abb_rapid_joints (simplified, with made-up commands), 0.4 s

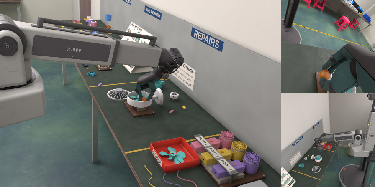R joints 7 78 179 26 -104 -134, 609 -2 120, 0 -1 -100, -61 80 -1, 16, tips 15 30 122, 24 61 122, 6 61 123, -8 28 65, -16 31 57. Torso joints 698. Base. Camera -156 -884 712, 58 69 -44, 78 -62 7
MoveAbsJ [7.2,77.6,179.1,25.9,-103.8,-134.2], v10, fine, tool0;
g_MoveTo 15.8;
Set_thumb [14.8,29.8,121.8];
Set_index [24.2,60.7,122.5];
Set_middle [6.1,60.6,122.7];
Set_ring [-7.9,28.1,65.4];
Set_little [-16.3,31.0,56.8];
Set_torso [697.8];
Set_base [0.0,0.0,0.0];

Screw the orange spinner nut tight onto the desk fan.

MoveAbsJ [1.2,78.2,217.7,21.4,-108.6,-143.7], v400, fine, tool0;
g_MoveTo 0.9;
Set_thumb [16.1,44.9,117.3];
Set_index [22.8,53.8,121.0];
Set_middle [5.7,51.9,118.9];
Set_ring [-8.1,28.2,63.6];
Set_little [-15.7,31.1,57.6];
Set_base [-0.1,0.1,0.0];
